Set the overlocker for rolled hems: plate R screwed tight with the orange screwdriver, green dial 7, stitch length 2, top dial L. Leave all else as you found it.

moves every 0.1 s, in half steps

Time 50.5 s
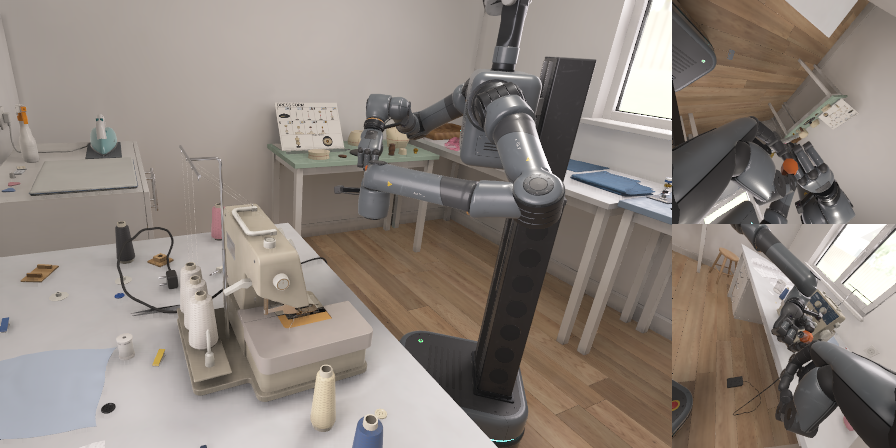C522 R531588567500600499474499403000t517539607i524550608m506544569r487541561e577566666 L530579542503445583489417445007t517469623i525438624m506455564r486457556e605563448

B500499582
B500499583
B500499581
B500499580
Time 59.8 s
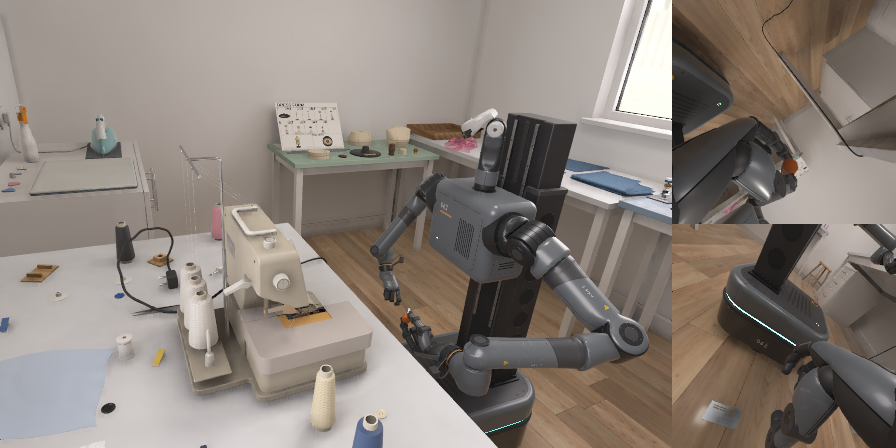C522 R576761664500600500523500403033t517513610i527580612m506544575r487540566e603633677 L558665490456445570522417448006t517469623i525438624m506455564r486457556e673647456

R500536500e500536500 L500536500e500538500
R500536500e499536502 L500536500e501538498
R500538500e499538502 L500538500e501540498
R500538500e499538502 L500536500e503540499
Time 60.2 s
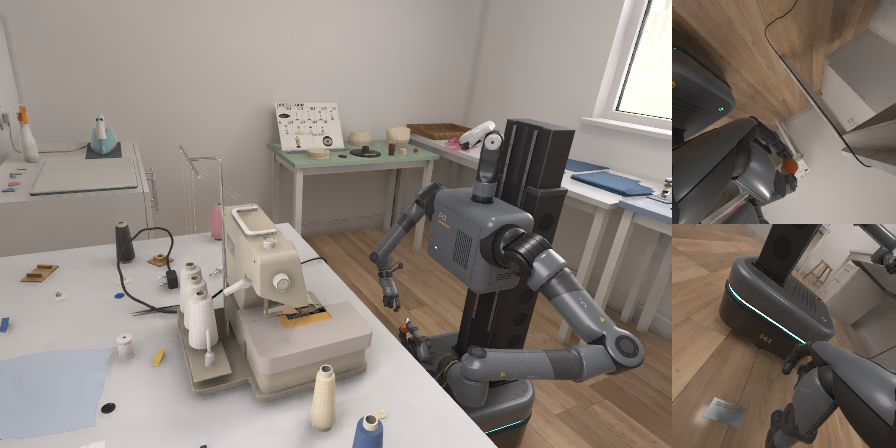C522 R576769664500600500523500403033t517513610i527580612m506544575r487540566e603641677 L558673490456445570522417448006t517469623i525438624m506455564r486457556e674655456

R500534500e501534503 L500532500e503538499
R500526500e501528503 L500526500e503532499
R500518500e499520502 L500520500e500522500
R500512500e500514500 L500512500e500514500
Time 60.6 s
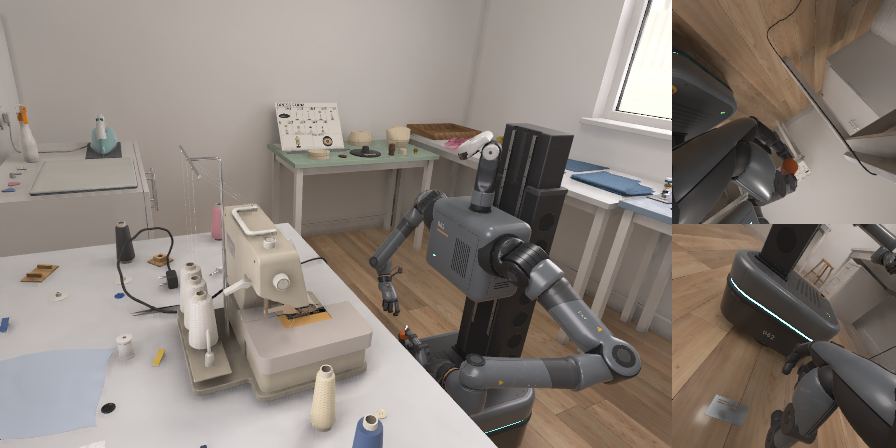C522 R576774664500600500523500403033t517513610i527580612m506544575r487540566e603647678 L558678490456445570522417448006t517469623i525438624m506455564r486457556e674662456

R500508500 L500508500
hold
hold
L500500500
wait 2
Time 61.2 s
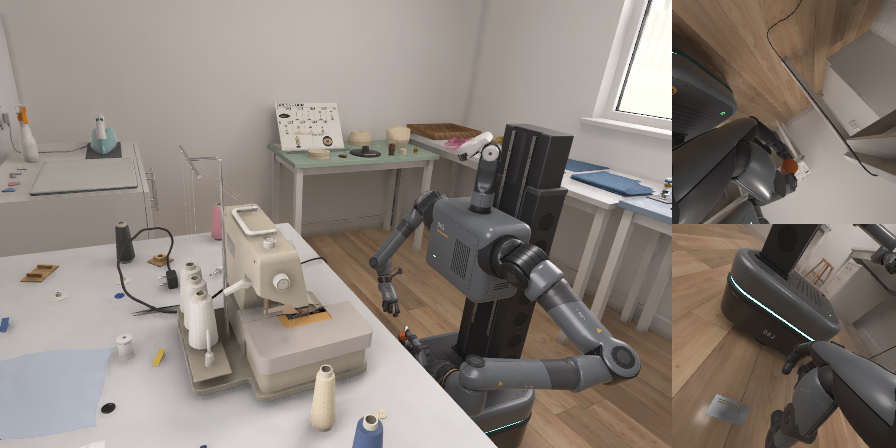C522 R576775664500600500523500403033t517513610i527580612m506544575r487540566e603648678 L558678490456445570522417448006t517469623i525438624m506455564r486457556e674663456

R500506500e498506499 L500506500e500506500
R500520500e498520499 L500520500e500518500
R500534500e498536499 L500536500e500534500
R500546500e499548497 L500546500e500544500
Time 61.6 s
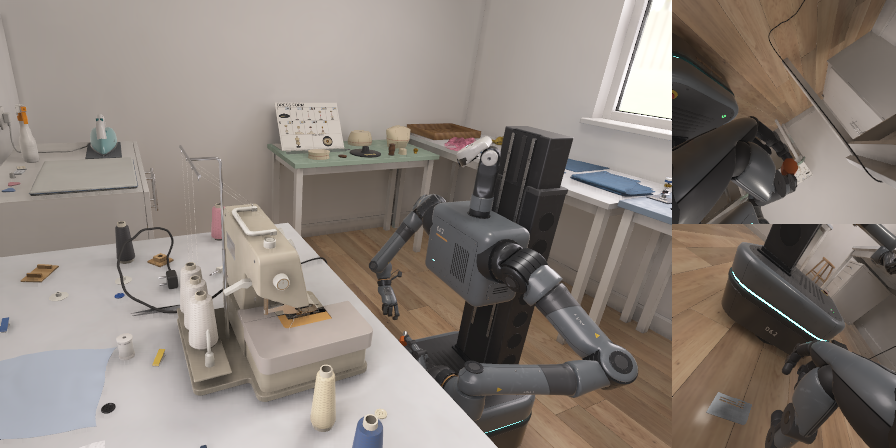C522 R576780664500600500523500403033t517513610i527580612m506544575r487540566e603652677 L558684490456445570522417448006t517469623i525438624m506455564r486457556e674667456

R500552500e499554497 L500552500e499548502
R500548500e499550497 L500548500e500544500
R500544500e500544500 L500544500e500542500
R500540500e500542500 L500540500e500542500
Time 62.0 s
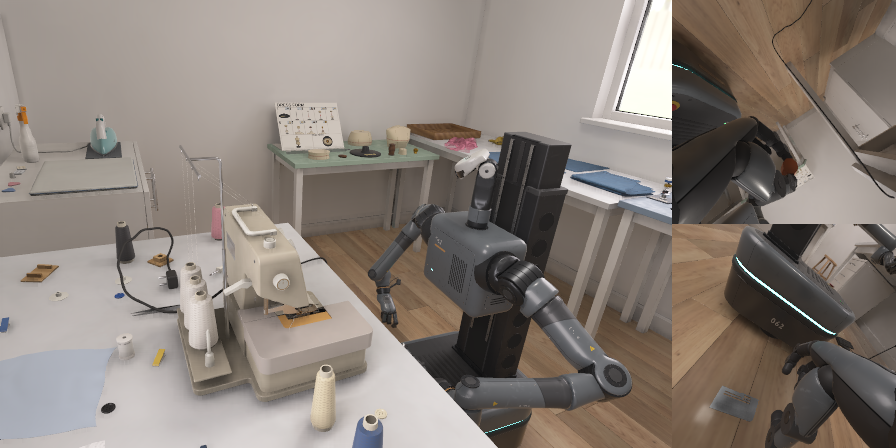C522 R576791664500600500523500403033t517513610i527580612m506544575r487540566e603662677 L558694490456445570522417448006t517469623i525438624m506455564r486457556e674676456

R500540500e500540500 L500540500e500540500
R502538501e500538500 L500538500e500538500
R500538500e500538500 L500538500e500538500
R500536500e500536500 L500536500e501538498
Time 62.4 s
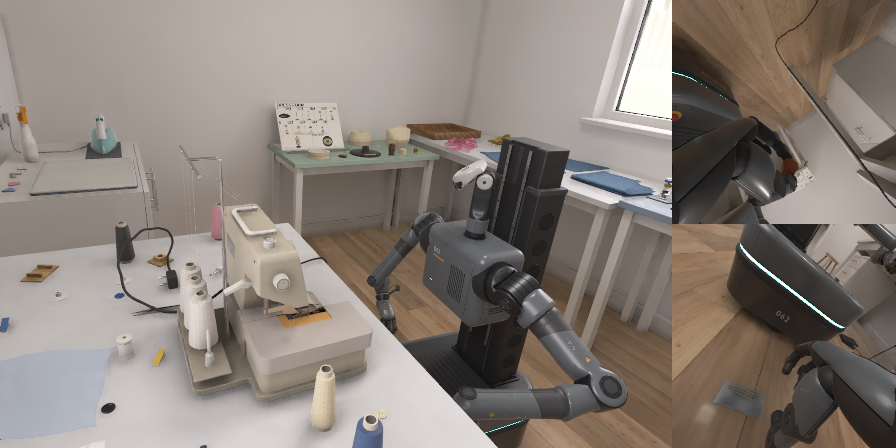C522 R576799664500600500523500403033t517513610i527580612m506544575r487540566e603671677 L558703490456445570522417448006t517469623i525438624m506455564r486457556e674685456

R500528500e500528504 L500528500t502488497e504536497
L500514500
R500502500 L500502500
hold
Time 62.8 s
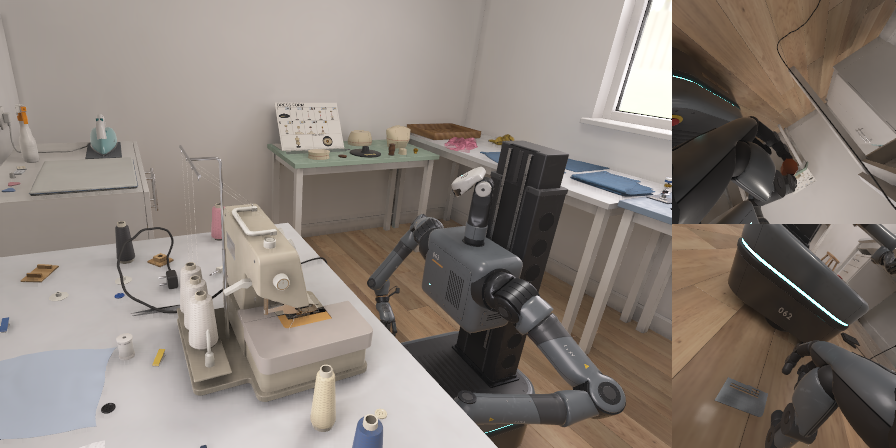C522 R576801664500600500523500403033t517513610i527580612m506544575r487540566e603674678 L558705490456445570522417448006t517469623i525438624m506455564r486457556e674690456

hold
hold
R505520498500498500500
R510540498500496500500t501503500i500497500m500500499
